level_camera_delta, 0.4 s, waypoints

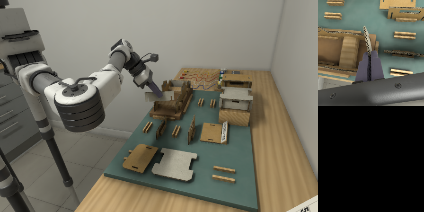R -21 340 746, 56 83 0, -1 0 -100, 4. Base. Camera 481, -3 47 88, 100 7 0

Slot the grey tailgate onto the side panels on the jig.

R517505521500531501497 B500500500
